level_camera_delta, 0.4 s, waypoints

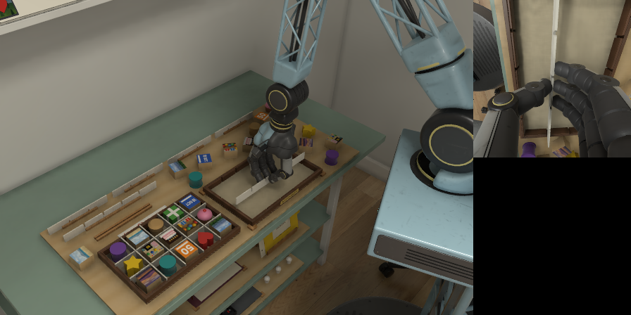R 112 918 1056, -9 99 5, -71 -10 69, 0, tips 0 -11 175, 30 9 177, 0 9 177, -30 9 177. Base. Camera 987, 1 63 78, 100 -2 0

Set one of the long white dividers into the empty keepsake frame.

R500503500t500518490i500490496m500490496r500490496 B501500500
